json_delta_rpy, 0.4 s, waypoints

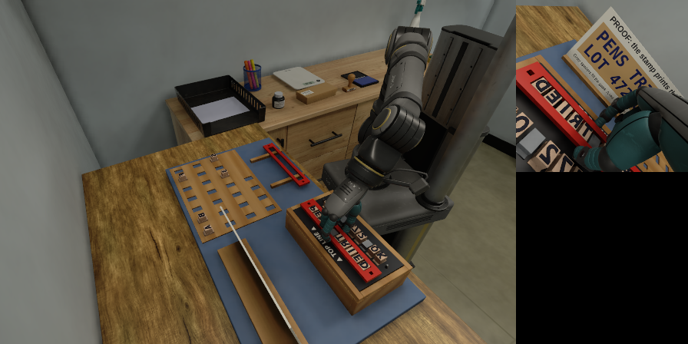R 372 313 98, 0 0 -100, 97 24 0, 13, tips 19 18 104, 17 60 105, 5 28 69. Base. Camera 601 609 550, -19 -73 -65, -96 27 -1

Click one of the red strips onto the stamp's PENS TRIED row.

{"arm": {"position": {"x": 0.1, "y": -0.1, "z": 0.1}, "grip": 0.29, "thumb": {"thumb_x": 0.0, "thumb_y": -5.2, "thumb_z": 1.1}, "index": {"index_x": 0.0, "index_y": 10.8, "index_z": -1.0}, "middle": {"middle_x": 0.0, "middle_y": 0.1, "middle_z": 0.0}}}
